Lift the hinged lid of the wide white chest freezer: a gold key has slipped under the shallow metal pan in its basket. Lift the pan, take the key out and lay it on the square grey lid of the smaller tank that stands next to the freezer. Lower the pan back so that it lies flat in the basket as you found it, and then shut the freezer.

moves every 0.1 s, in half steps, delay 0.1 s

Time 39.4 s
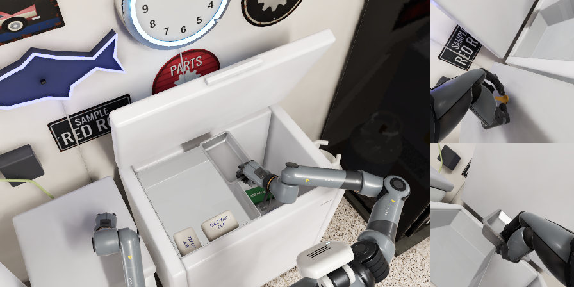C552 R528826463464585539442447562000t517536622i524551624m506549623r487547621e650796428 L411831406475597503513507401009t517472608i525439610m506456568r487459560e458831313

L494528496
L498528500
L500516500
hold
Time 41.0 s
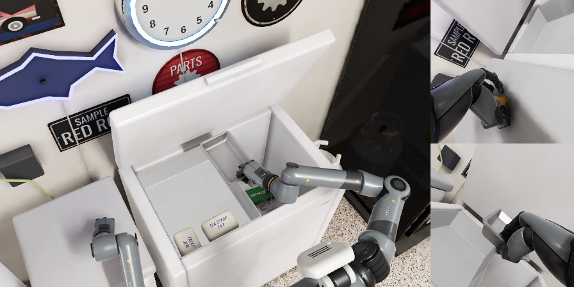C552 R528826463464585539442447562000t517536622i524551624m506549623r487547621e650796428 L409836405474597503513507401017t516477608i526432609m506456570r487459562e459833311

R496500500 Lt501501500i500499499m500500504r500500503
R480504497 Li500503499m500500502
R462512494498500498500 L500504500t501497500i500505499m500500498r500500498
R440518491496502496500 L500486500r500500497
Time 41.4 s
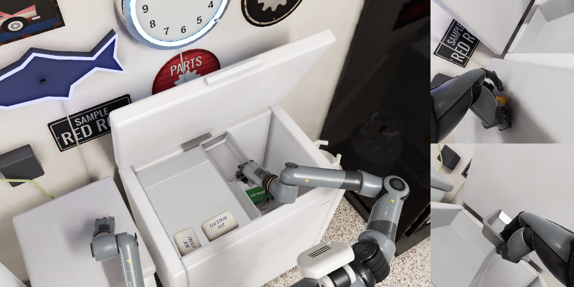C552 R527826463464585539442447562000t517536622i524551624m506549623r487547621e648797429 L409837405474597503513506401020t516479607i526428609m506456575r487460566e459833311

R424522488494504494500 L500462500
R413530486492504494500 L506432502504500500500t500500501i500499500r500500499
R410540488492504494500 L516416505508502498500t500504501i500496501m500500502r500500502
R418554494490504492500 L533410512516502495500t500505501i501494501m500500503r500500503
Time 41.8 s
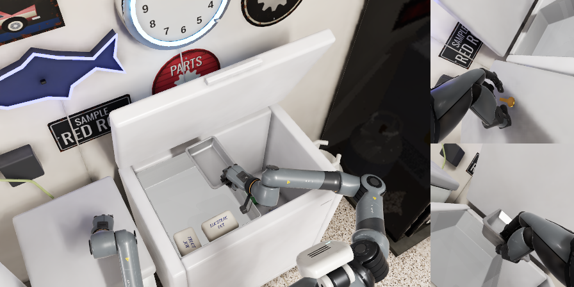C552 R511832461469588535442453566000t517536622i524551624m506549623r487547620e631804435 L410829405474597504513507401017t517477607i526432608m506456572r487460563e457830312

R428568501490504492500 L551412518526502493500t500505500r500500503
R440580509488504491500 L563416523532504493500i500497500e511516523
R453588514488504491500 L567420525534504492500
R461592516488504491500 L569420527534504492500
